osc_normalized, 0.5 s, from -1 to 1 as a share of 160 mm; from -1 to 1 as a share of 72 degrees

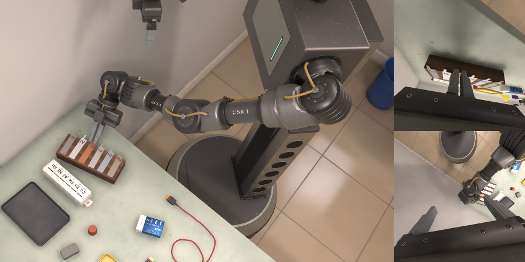R 449 -86 447, 0 0 -100, 0 100 0, 110. L 607 51 50, 37 56 -74, -84 55 0, 6. Camera 636 779 1436, -24 -45 -86, -97 17 18

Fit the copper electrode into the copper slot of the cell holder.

[0.000, 0.000, 0.000, 0.000, 0.000, 0.000, -1.00, 0.001, -0.001, 0.036, 0.005, 0.008, -0.007, 1.00]
